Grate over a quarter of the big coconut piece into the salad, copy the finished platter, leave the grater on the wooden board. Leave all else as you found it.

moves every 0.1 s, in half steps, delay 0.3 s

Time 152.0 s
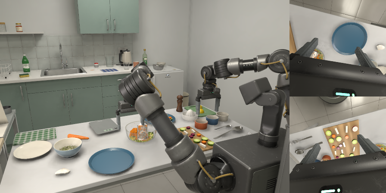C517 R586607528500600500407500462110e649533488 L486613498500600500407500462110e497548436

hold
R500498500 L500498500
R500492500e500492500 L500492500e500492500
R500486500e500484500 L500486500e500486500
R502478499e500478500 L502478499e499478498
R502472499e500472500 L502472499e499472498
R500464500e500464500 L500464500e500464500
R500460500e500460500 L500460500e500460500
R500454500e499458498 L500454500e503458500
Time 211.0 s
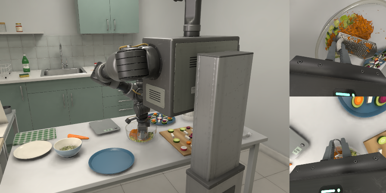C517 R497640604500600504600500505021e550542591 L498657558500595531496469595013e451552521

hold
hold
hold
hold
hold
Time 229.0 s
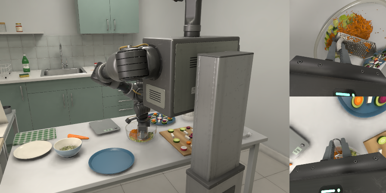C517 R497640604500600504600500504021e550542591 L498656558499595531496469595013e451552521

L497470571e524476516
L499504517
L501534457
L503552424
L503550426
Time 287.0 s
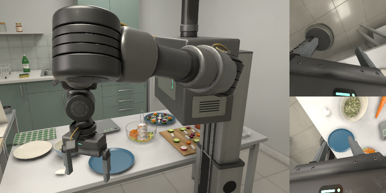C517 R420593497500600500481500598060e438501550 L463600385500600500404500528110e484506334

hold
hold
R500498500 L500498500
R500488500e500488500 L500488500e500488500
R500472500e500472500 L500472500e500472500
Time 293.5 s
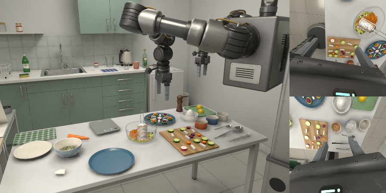C517 R602576621500600500575500566060e657484632 L527583527500600500476500597110e493489483

B500500449
R499498498 B500500455
B500500462
B500500468
R497500500 L497500497 B500500475
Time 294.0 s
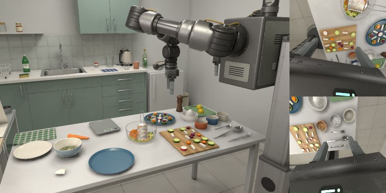C517 R633576626500600500588500548060e690484624 L539583552500600500498500600110e496489517

B500500482
R496500498 B500500489
hold
hold
B500500500
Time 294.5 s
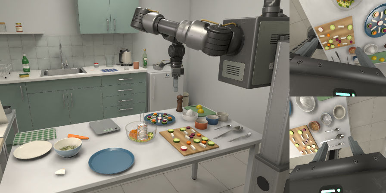C517 R649576626500600500593500538060e705484618 L547583563500600500509500600110e501489532

hold
hold
L506528479
L512560458500502500489
L514582446
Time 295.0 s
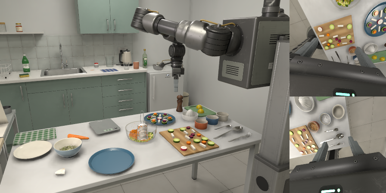C517 R650576626500600500593500537060e706484617 L547583563500600500510500599110e501489533

L514590446500500500472
L514596446500500500500
L516596447500502500480e501584507
L514596449e505584503
L515598450500502500481e503590497
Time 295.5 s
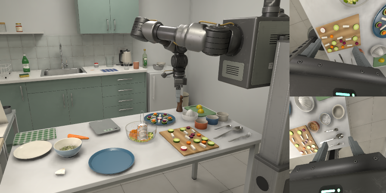C517 R650576626500600500593500537060e706484617 L550599553500600500511500599085e500502535

L515598450e505594490
L512596453e503590482
L511598454502502499500e505590472
L512598456e504590465
L510588463e502586453
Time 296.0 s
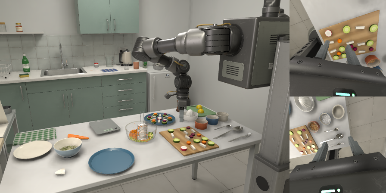C517 R650576626500600500593500537060e706484617 L554625540500600500512500599048e501526535

L508572469e501574452
L504540483e502540472
L502514493e501514489
Le500502497
L501498502
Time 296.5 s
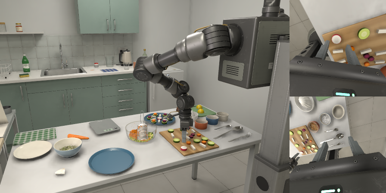C517 R650576626500600500593500537060e706484617 L557649529500600500513500599048e502549526

hold
hold
hold
hold
hold
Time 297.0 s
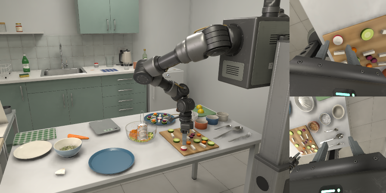C517 R650576626500600500593500537060e706484617 L557651528500600500513500599048e502550524

hold
L501524502
L501546502500500500496
L502552499
L500544500
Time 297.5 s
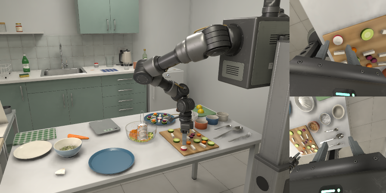C517 R650576626500600500593500537060e706484617 L557651528500600500513500599048e502550524

L500524500500500500496
hold
L500500500500500500496
L500500500
L500500500500500500496
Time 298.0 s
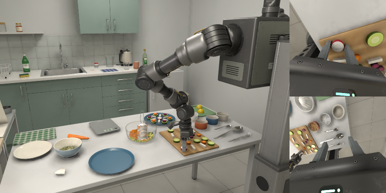C517 R650576626500600500593500537060e706484617 L557662529500600500513500599041e505557522

hold
L500500500500500500496
hold
hold
hold
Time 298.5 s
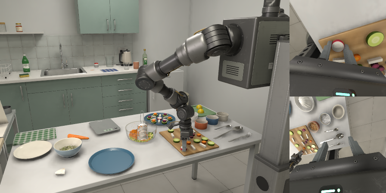C517 R650576626500600500593500537060e706484617 L557662529500600500513500599035e505557522

L490470498
L475442492
L445444484
L414462476e438442440
L400476472
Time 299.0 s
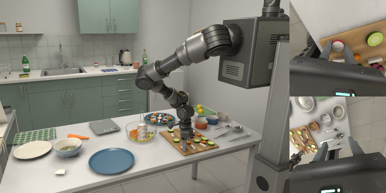C517 R650576626500600500593500537060e706484617 L557660528500600500513500599035e503556522

L399484473
L397490472e455466397
L397494475e464470399
L397496472e473468413
L396496473501500502500e480466427
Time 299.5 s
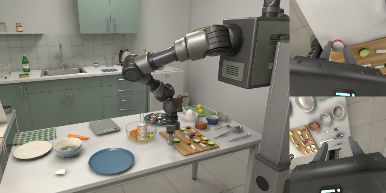C517 R650576626500600500593500537060e706484617 L535650523500600500513500599035e488541505

L397498472e485468436
L399500473
L396504473
L396506473
L397508472
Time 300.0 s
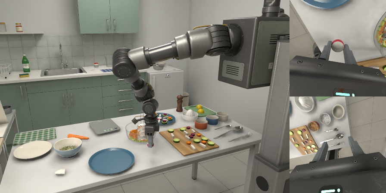C517 R650575626500600500593500537060e706484617 L507649516500600500513500599035e481533482

L397510472
L399514473
L401516473e501506510
L410518477
L429518484
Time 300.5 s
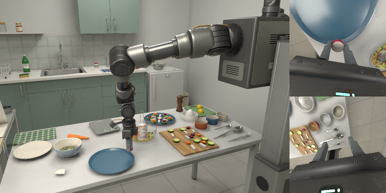C517 R650576626500600500593500537060e706484617 L482650509500600500513500599035e480530473

L460512490
hold
hold
hold
hold
